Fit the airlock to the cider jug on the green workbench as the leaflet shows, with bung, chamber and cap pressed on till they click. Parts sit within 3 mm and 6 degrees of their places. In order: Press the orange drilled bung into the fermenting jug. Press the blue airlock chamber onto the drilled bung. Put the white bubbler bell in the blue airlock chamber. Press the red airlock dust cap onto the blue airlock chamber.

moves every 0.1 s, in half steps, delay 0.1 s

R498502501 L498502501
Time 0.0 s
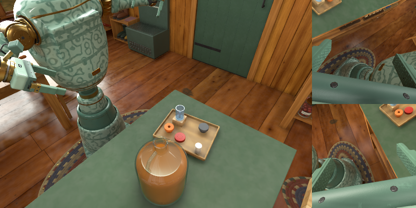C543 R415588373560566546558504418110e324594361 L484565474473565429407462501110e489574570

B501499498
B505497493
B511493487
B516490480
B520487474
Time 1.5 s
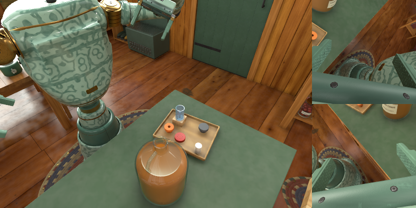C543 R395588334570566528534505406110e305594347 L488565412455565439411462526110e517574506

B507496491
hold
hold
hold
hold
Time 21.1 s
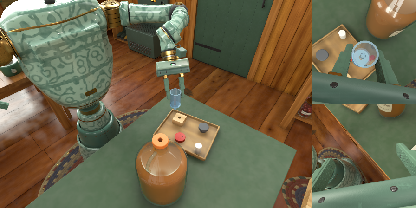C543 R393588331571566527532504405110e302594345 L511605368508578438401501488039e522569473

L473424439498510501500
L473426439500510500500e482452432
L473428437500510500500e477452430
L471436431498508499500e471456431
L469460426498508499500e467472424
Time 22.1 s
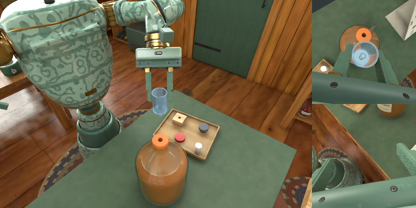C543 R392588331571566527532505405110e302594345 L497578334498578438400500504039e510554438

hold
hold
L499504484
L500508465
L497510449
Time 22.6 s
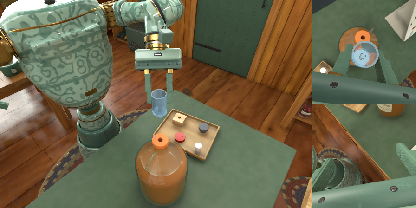C543 R393587331571566527532504405110e302594345 L497578332498578437400500504039e509554436

L498510444
L498510452
L500510465
L500512479
L500516494
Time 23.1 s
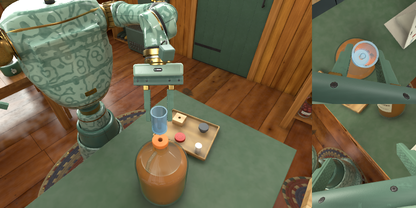C543 R392588331571566527531505405110e302594345 L496581319497578438400499504039e500555425

L500518500499500498500
L501518502
L499520502
L499520502
L501514502
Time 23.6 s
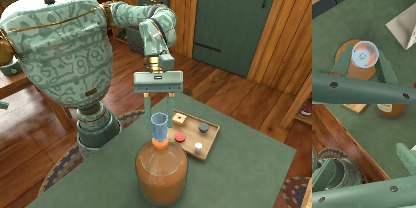C543 R392588331571566527532505405110e302594345 L496585318498578437400500504039e500558424

hold
hold
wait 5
L499510504
L499520504
L501526502
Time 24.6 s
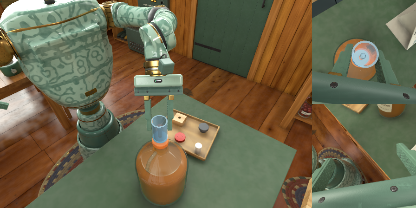C543 R392588331571566527532505405110e302594345 L496587318498578437400500504039e501559425

L501526502
L502528501504500501500
L502534501
L502534501
hold
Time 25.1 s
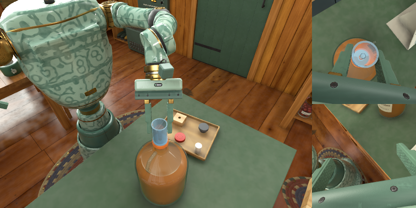C543 R392587331571566527531504405110e302594345 L496590318498577437400500504039e501561425

hold
L501524502
L501514502502500499509
L499512504
L499510504
L499504502502500499507
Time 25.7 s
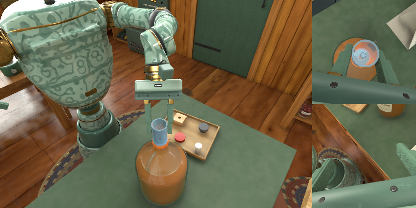C543 R393588331571566527532505405110e302594345 L496590318498577437400500504040e502561425

L499500502
L499496504
L499494504
hold
hold
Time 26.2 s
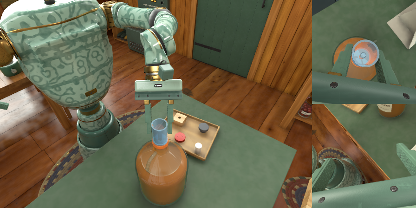C543 R393588331571566527532505405110e302594345 L496590318498578438400500504040e501560425

L499494504500500500525
hold
hold
hold
L500504500
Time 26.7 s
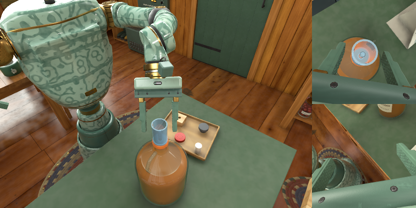C543 R392587331571566527532504405110e302594345 L496589319498578438400500504065e501560425

hold
hold
L500484506
L502462512
L506438521
L514430531498498501497
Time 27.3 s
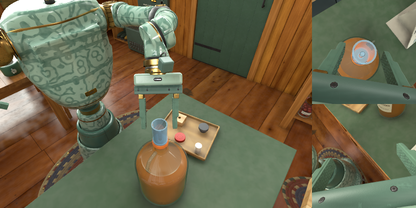C543 R393588331571566527532505405110e302594345 L496585320498578438400501504065e502557426

L539456547498496501500
L565496556498494501500
L569538555498494501500
L560566547496494501497
L554580542496492499500
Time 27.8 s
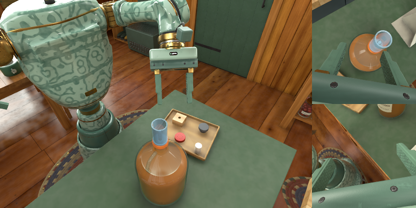C543 R393587331571566527532504405110e302594345 L508578332501577436400501500062e510555437

L552582541498492499500
L552584541498494501500
L552584541498494501496
L552584541496494499500
L549584538496494499500
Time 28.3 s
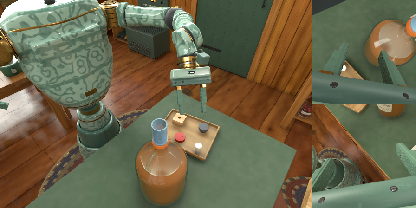C543 R393588331571566527532505405110e302594345 L523600342505575434400500493055e518568451

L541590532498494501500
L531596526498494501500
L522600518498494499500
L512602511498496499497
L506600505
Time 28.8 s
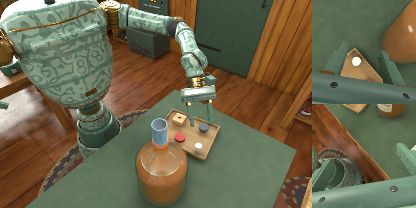C543 R393588331571566527532505405110e302594345 L533625350509573432401500488055e519582460

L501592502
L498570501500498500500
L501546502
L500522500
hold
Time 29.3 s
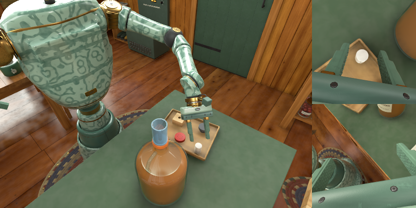C543 R393588331571566527532505405110e302594345 L534645351510573432401500486052e516592459

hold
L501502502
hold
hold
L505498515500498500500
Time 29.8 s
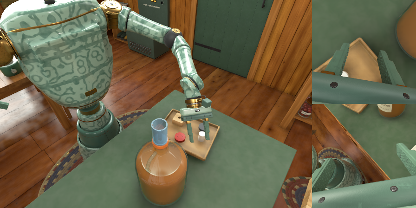C543 R393588331571566527532504405110e302594345 L534646351510573432401500486052e516593458

L511494530500496500500
L517492543500492500500
L519494551501492502500
L513504538501494502500
L506516519
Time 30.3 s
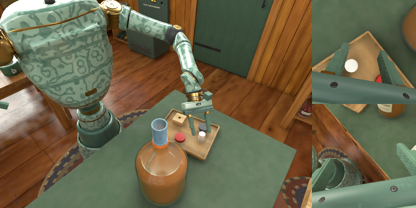C543 R393588331571566527532505405110e302594345 L537644359513573433402500481052e518591467

L502514506502498499500
hold
hold
hold
L506512505
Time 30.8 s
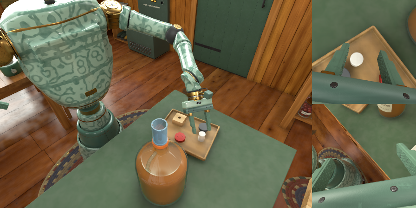C543 R393588331571566527532505405110e302594345 L538646361514573433402500479052e518592468

L512522507
L510528505
L503528503
L501526502
L500520500
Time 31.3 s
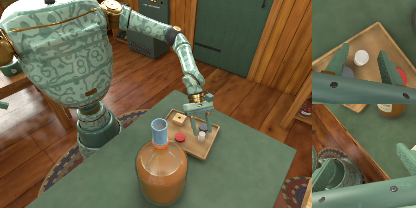C543 R393588331571566527532505405110e302594345 L540651362514573433402500479052e517594468

hold
L501504502
L501502502500500500460
L500502500500500500460
L500500500500500500460
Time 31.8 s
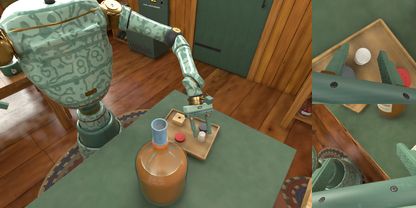C543 R393588331571566527532504405110e302594345 L540654363514573433402500479046e517595468

L500500500500500500490
L500502500500500500490
L500502500500500500490
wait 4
L498482501
L498460499
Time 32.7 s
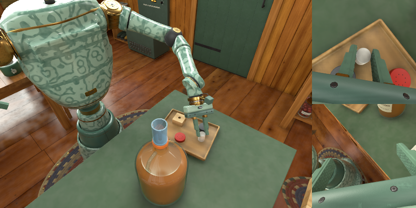C543 R393588331571566527532505405110e302594345 L540654362514573434402500479026e517595468

L492438494500502500500
L484420488500504500500
L473412481500506500500
L463412474500506500500
L460412470500508500500
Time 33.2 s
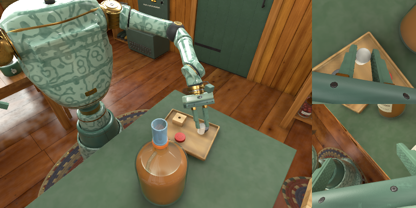C543 R393588331571566527532505405110e302594345 L537636360513573433402500482026e519588468

L460410470501508502500e505450475
L460410470501508502500
L460412470500508500500
L460412470500508500500
L462410470500506500500
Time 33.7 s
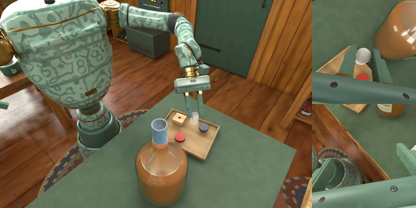C543 R393588331571566527532504405110e302594345 L526611352508573432401500489026e520576462

L462410470500506500500
L462412470500508500500
L460412470498508501500
L460410470498508501500
L457412469500506500500
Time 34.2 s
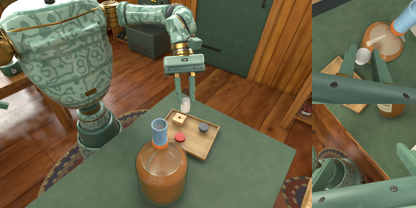C543 R393588331571566527532505405110e302594345 L515587344503573432400500496026e518564452

L454420466500506500500
L446444458499508498500
L438470454498508499500
L449490461
L465498475500502500500
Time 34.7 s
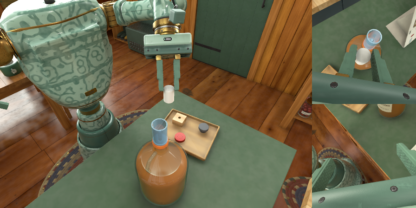C543 R392588331571566527532504405110e302594345 L501569333499573432400500503026e511553439

L482502489
hold
hold
hold
hold
L499504484
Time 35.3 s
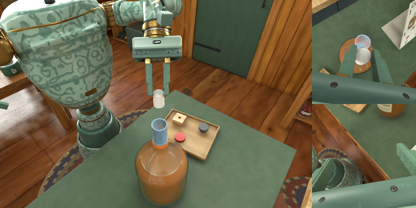C543 R393588331571566527532504405110e302594345 L497569330498573432400500503026e508552436

L499508463
L498512451
L498514452498500501500
L499514469
L500516487
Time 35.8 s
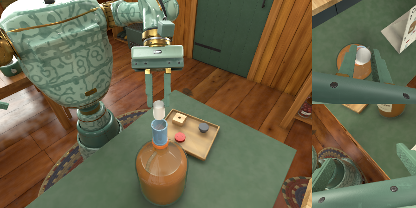C543 R392588331571566527531505405110e302594345 L496571320497573432400500504026e502553427

L499518498
L498520501
L500524500
L501528502
L499532502
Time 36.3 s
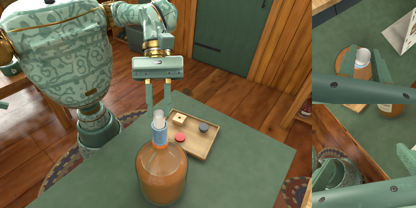C543 R392588331571566527532504405110e302594345 L496576318497573432400500504026e502556426

L499530502
L501518502
hold
hold
L498502501
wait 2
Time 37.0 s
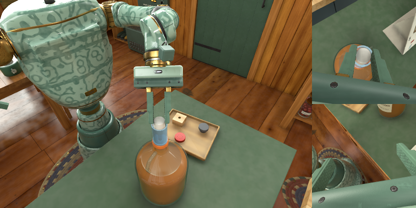C543 R393588331571566527532505405110e302594345 L496581319497573432400500504026e503559427

hold
L500502500
hold
hold
hold
L499502502500500500526
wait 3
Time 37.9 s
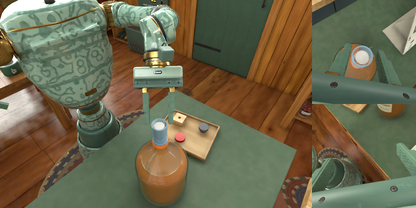C543 R393588331571566527532505405110e302594345 L496581318497573432400500504052e503559427

hold
hold
L502484512
L504472526
L512492548
L524528566502498499504
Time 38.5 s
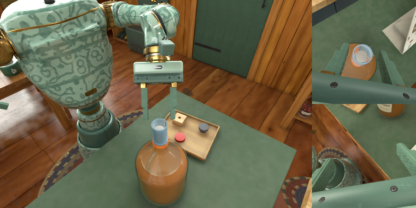C543 R392588331571566527532505405110e302594345 L497578321498573432400500503052e504557429

L533560574
L534576571502498501500
L533584569502498501500
L531584568502498501503
L531582568
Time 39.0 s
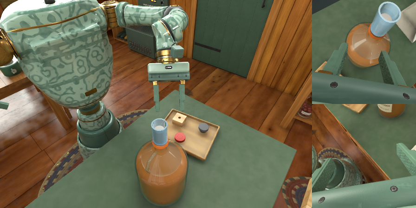C543 R393588331571566527532505405110e302594345 L505592339499574432400500501056e516566447

L533582569502498501500
L533584569
L530586566502498499504
L525590557504498499500
L523596548
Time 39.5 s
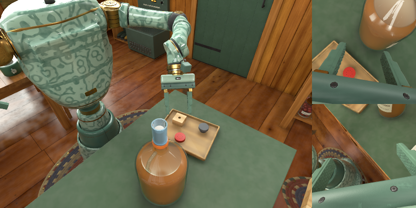C543 R393588331571566527532505405110e302594345 L514614357500574433400500499063e521577466

L514602533
L508606520500498500500
L505604509e492538500
L501598504
L499576502
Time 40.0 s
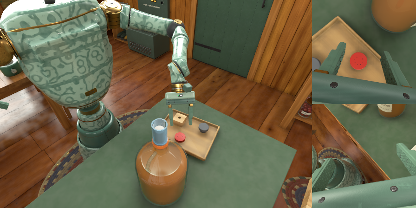C543 R393588331571566527532504405110e302594345 L517641365501575434400500498063e520589473

L499550502
L500524500
L500508500
hold
hold
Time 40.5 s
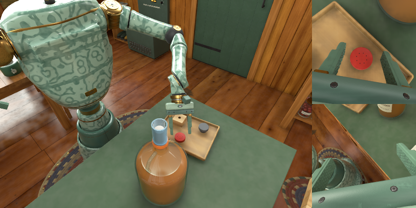C543 R393588331571566527532504405110e302594345 L517653365501575434400500498063e518594471

L498514501502500499500
L498526501
L498530501
L500528500
L498526501
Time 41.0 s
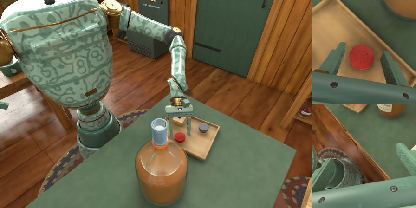C543 R393588331571566527532505405110e302594345 L517658365502576435400500498063e517596471

L498520501
L501510502
hold
hold
L500502500500500500460
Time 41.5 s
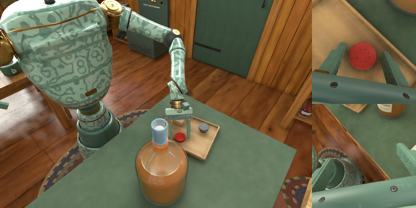C543 R393588331571566527532505405110e302594345 L517661365501576435400500498063e516598470

L500502500500500500460
L500502500500500500460
L500502500500500500490
L500502500500500500490
L498502501500500500490
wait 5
L500480500
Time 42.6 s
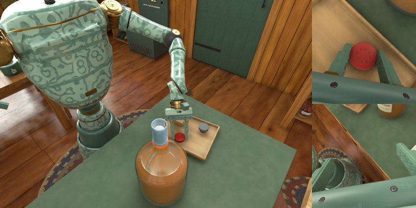C543 R393588331571566527532505405110e302594345 L517661365501576435400500498046e516598470

L500458500
L499432498
L496412495
L494400487
L487400477e512446486
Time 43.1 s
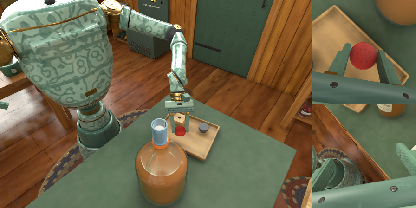C543 R393588331571566527532505405110e302594345 L517647364502576435400501498046e519592472

L483402470501502502500
L478402463
L476404461500502500500
L476404461500502500500
L478404461500502500500
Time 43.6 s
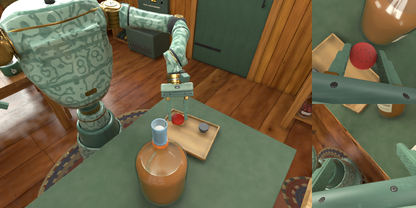C543 R393588331571566527532505405110e302594345 L512620356501576435400500499046e521579464

L477404459
L478404461500502500500
L478406461500504500500
L478404461
L475408459498502499500
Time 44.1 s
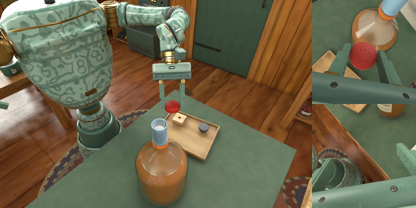C543 R393588331571566527532504405110e302594345 L506594345499576435400500502046e518566452

L469426451
L466448443500502500500
L470474448
L478494463
L490500482
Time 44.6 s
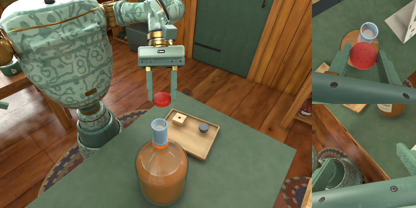C543 R392588331571566527531505405110e302594345 L498576332497576435400500504046e510555437

hold
hold
hold
L497506482
L497508463
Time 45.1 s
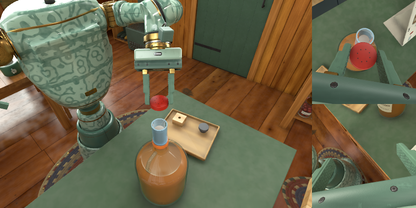C543 R393588331571566527532504405110e302594345 L497576330498576435400500503046e508555435

L498510452
L498510452498500499500
L498512467
L499514484
L501518496
